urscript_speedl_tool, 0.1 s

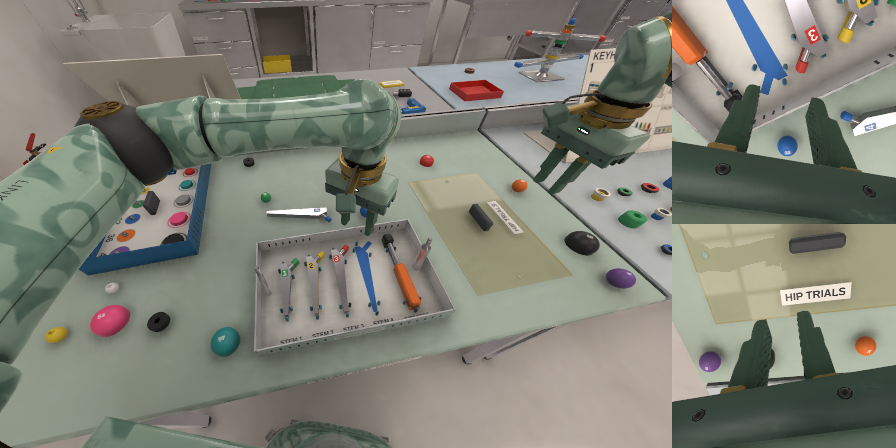R 406 296 357, 1 100 0, -31 0 95, 24. L 41 356 304, 1 100 0, -85 1 53, 41. Base. Camera 458, 0 76 65, 100 0 0

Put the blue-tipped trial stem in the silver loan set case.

speedl(in_tool([0.000, 0.000, 0.000, 0.00, 0.00, 0.00]), a=5) # right
rq_move(200) # right
speedl(in_tool([0.003, 0.217, 0.041, -0.08, 0.00, 1.29]), a=5) # left
rq_move(159) # left
set_base([0.000, 0.000, 0.00])
